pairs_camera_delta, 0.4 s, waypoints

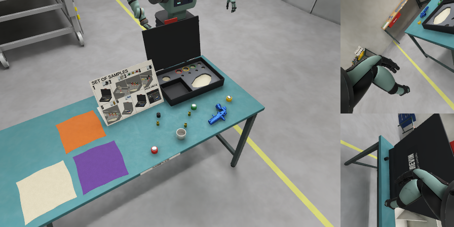R -152 -569 1817, -10 87 48, 95 23 -22, 50, tips 13 8 105, 17 71 105, 4 71 105. L 485 -845 1920, 0 66 75, -50 -65 58, 50, tips 13 -8 105, 18 -71 105, 4 -71 105. Base. Camera 1180, 0 -66 -75

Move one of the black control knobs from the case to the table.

R: position x=+133 y=+59 z=+50 rotation rx=-13.3 ry=-12.0 rz=-13.3 grip=+1 thumb thumb_x=+0 thumb_y=+0 thumb_z=+0 index index_x=+0 index_y=+1 index_z=-1 middle middle_x=+0 middle_y=+0 middle_z=+0 | L: position x=+1 y=+1 z=+0 rotation rx=+0.1 ry=+0.0 rz=+0.0 grip=+1 thumb thumb_x=+0 thumb_y=+0 thumb_z=+0 index index_x=+0 index_y=+0 index_z=+0 middle middle_x=+0 middle_y=+0 middle_z=+0 | base forward=+0 left=+0 turn_left=+0.0
